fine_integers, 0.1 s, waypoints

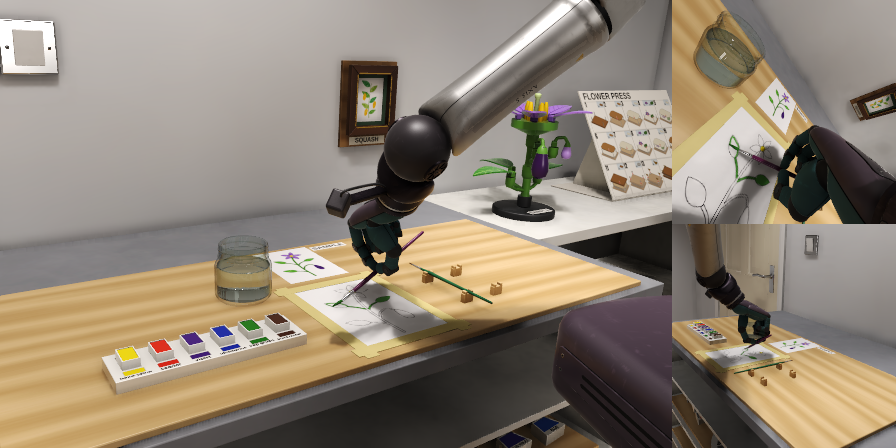R 483 236 46, 11 -26 -96, 94 34 2, 0, tips 17 37 106, 19 53 109, 7 44 65, -10 42 58, -21 40 53. Base. Camera -306 469 359, 94 -20 -28, -19 -98 4
48281,23564,4608,16674,23638,-2194,0,1746,3694,10645,1929,5255,10853,651,4418,6464,-1044,4241,5770,-2097,3993,5320,0,0,0

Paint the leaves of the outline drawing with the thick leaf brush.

47911,22664,4628,16672,23579,-2190,51,1854,3934,10419,1942,4946,10600,648,4440,6530,-1062,4257,5722,-2025,3990,5358,-89,-37,0
